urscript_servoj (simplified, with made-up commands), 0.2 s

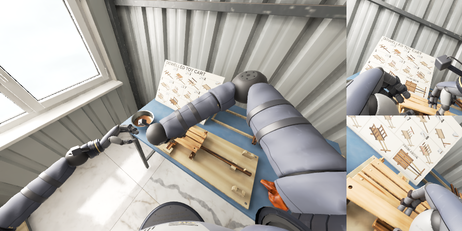R joints 95 10 -115 113 63 -103 146, 449 -59 79, 5 -10 -99, 75 -66 10, 27, tips 15 25 124, 24 67 126, 6 67 125, -10 42 56, -22 42 51. L joints 2 54 -23 113 141 -29 -32, 442 130 135, -7 -95 -32, -90 19 -38, 20, tips 15 -29 124, 21 -64 126, 4 -64 125, -12 -65 122, -28 -67 110. Torso joints 668. Base. Camera 130 -10 580, 68 -8 -73, -11 -99 0
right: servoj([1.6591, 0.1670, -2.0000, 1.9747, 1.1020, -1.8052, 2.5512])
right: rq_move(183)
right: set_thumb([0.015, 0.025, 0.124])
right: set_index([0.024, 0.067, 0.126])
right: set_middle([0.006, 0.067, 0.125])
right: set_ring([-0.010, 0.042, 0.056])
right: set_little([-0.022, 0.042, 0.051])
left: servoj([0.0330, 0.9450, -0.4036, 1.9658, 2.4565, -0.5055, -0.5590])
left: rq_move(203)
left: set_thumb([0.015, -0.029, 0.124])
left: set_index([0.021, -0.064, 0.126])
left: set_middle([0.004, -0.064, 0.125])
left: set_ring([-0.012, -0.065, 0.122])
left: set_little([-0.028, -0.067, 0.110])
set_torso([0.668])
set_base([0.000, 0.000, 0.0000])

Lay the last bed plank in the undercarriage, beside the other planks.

right: servoj([1.6549, 0.1763, -2.0024, 1.9802, 1.0919, -1.7969, 2.5544])
right: rq_move(223)
right: set_thumb([0.016, 0.036, 0.121])
right: set_index([0.023, 0.060, 0.123])
right: set_middle([0.006, 0.061, 0.123])
right: set_ring([-0.011, 0.042, 0.056])
right: set_little([-0.022, 0.042, 0.050])
left: servoj([0.0338, 0.9447, -0.4048, 1.9656, 2.4556, -0.5048, -0.5583])
left: rq_move(202)
left: set_thumb([0.015, -0.029, 0.125])
left: set_middle([0.004, -0.064, 0.126])
set_base([0.000, 0.000, -0.0003])
